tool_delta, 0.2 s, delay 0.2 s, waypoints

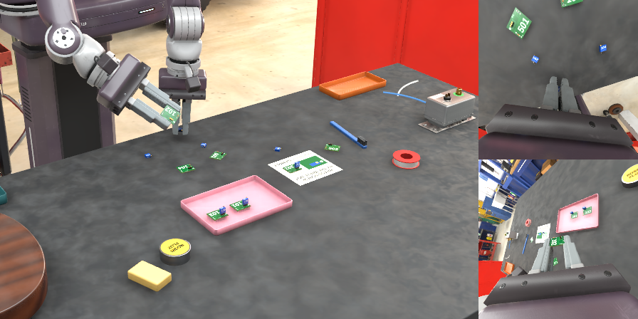R -117 581 1237, 83 53 -18, -50 55 -67, 24. L -111 697 1426, -6 100 -2, -99 -6 -10, 9. Camera 1585, 1 48 88, 100 -2 0

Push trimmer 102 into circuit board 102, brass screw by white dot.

R470460521509493492476 L547440429466538483491
